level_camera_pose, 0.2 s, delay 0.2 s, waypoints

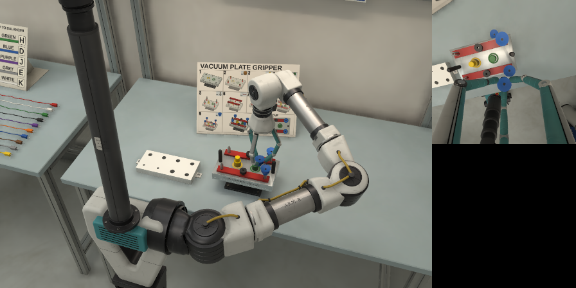R 123 1045 1037, 0 100 0, 47 0 -88, 27, tips 0 -20 198, 18 10 199, -17 10 199. Base. Camera 1246, -2 68 73, 100 2 0
R531761509500600500547500412027t500500500i500500500m500500500 B500500500

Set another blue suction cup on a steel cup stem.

R503761522500600500546500411012t500505499i491495497m508495497
